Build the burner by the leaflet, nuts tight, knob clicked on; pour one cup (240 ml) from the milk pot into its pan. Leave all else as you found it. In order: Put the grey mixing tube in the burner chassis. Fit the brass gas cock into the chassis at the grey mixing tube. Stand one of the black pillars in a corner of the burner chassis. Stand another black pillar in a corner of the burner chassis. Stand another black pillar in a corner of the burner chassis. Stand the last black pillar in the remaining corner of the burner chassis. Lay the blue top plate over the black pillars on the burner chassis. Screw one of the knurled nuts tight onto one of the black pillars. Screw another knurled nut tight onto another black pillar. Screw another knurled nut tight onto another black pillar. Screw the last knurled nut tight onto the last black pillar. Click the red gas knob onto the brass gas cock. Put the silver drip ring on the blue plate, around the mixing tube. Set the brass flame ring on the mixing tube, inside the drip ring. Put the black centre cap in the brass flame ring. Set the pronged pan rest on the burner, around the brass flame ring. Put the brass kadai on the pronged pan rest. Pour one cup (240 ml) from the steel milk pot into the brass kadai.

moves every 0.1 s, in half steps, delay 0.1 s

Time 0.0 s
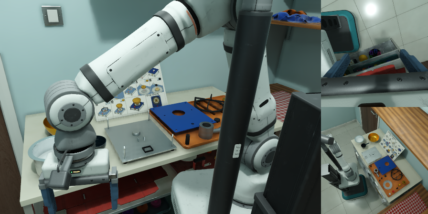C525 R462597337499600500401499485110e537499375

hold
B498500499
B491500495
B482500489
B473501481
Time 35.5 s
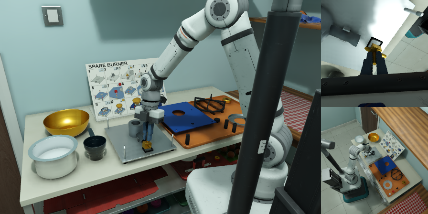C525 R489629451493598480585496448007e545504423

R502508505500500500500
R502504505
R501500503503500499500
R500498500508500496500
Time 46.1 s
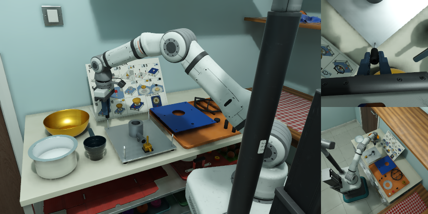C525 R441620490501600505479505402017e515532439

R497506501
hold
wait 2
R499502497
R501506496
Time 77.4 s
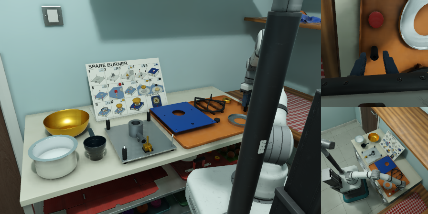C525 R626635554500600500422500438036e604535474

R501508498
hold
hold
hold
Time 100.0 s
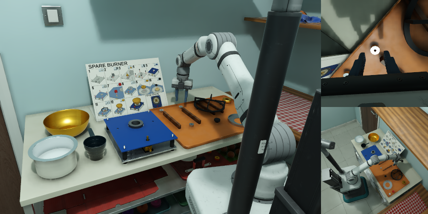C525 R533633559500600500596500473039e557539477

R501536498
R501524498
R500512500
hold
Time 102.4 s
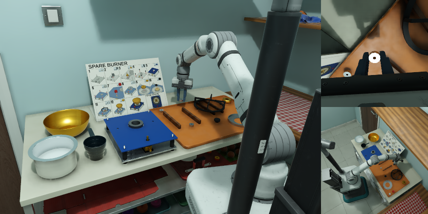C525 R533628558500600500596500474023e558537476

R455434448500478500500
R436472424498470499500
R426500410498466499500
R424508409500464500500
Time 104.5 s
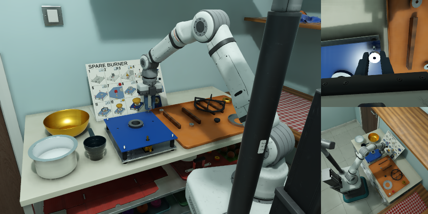C525 R489622512500600500591500541023e539518448

R499516502
R501518496
R500516500
R500512500
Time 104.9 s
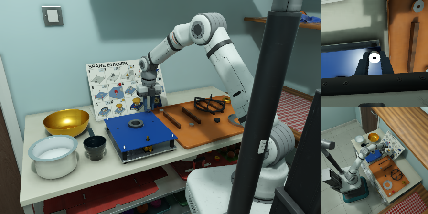C525 R488625513500600501591500541023e538520450

hold
hold
R500502500500546500500
R500502500500592500500
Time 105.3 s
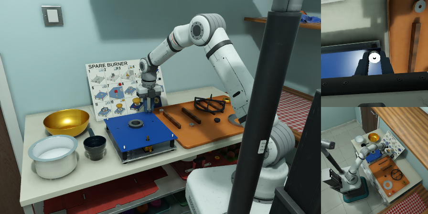C525 R488626514500600500591500541023e538521450

R500502500500616500500
R500502500500618500500
R500502500500620500500
R500502500501622498500
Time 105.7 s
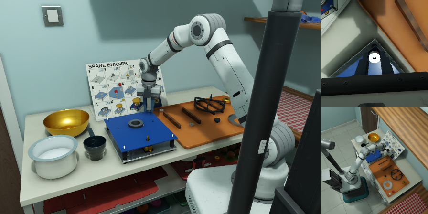C525 R488626514500600500596500473023e538521451

R500502500501620498500
R500502500501620498500
R500502500500620500500
R500502500501620498500
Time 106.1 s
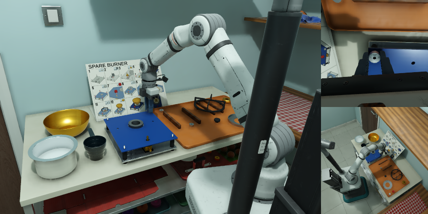C525 R488626513500600500545500411023e538521451

R500502500501620498500
R499502502501620498500
R499502502502620501500
R499502502503620499500
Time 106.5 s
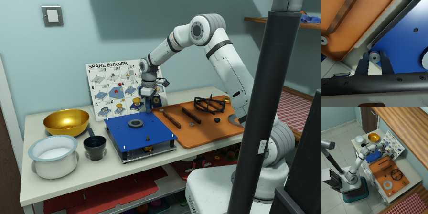C525 R488626513500600499464500407023e538521451

R499502502503620499500
R499502502501618498500
R499502502501618498500
R499502502503620499500
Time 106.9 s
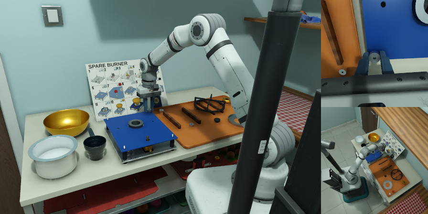C525 R488627513500600500407500463023e538521451

R499502502503620499500
R499502502501618498500
R499500502501618498500
R501500503501620498500
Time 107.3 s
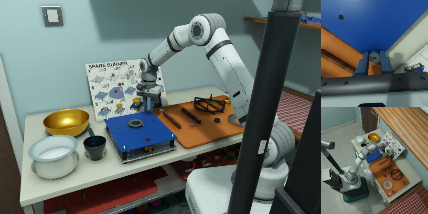C525 R488627513500600500410500544023e538521451

R501500503501620498500
R502500501501618498500
R502500501501618498500
R502500501501620498500
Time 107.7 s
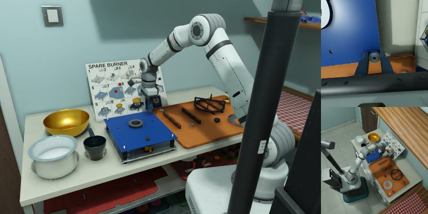C525 R488627513500600500471500596023e538521451

R502500501501620498500
R502500501501612498500
R500500500501572498500
R500500500501530498500
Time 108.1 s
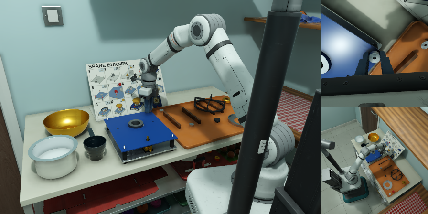C525 R488627513500600500550501587023e538521451

hold
hold
R500500500500500500510
R500500500500500500509
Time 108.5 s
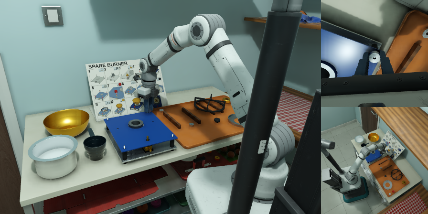C525 R488627513500600499561500579023e538521451

hold
hold
R500500500500492500500
R500500500500454500500
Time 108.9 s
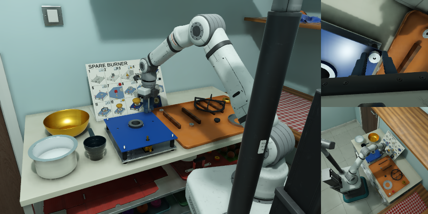C525 R488627513500600499561500579032e538521451

R500500500500412500500
R501500498499386502500
R501500498499382502500
R502498501499382502500
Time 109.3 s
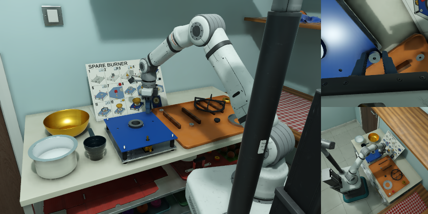C525 R488627513500600500505500600032e538521451

R500498500500382500500
R500500500500380500500
R500500500500380500500
R500500500497382501500
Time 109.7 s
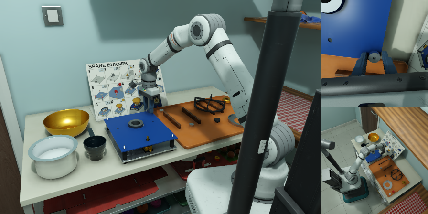C525 R488627513500600500430500571032e538521451

R500500500497382501500
R500500500499382502500
R502500501500382500500
R503498499500382500500
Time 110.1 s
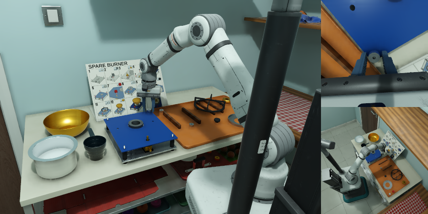C525 R488627514500600500400500497032e538521451

R500500500500380500500
R500500500499380502500
R500500500498380499500
R500500500498382499500
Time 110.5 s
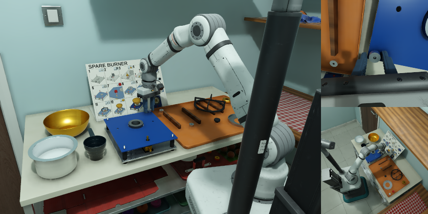C525 R488627514500600500435500424032e538521451

R498500499500382500500
R500498500499382502500
R500498500499382502500
R500500500499382502500
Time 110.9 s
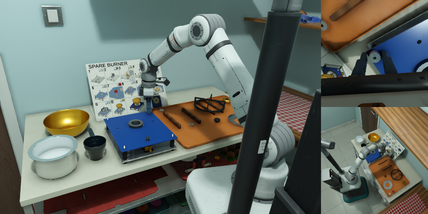C525 R488627514500600500512500401032e538521451

R500500500500380500500
R500500500500380500500
R500498500500382500500
R500500500499382502500
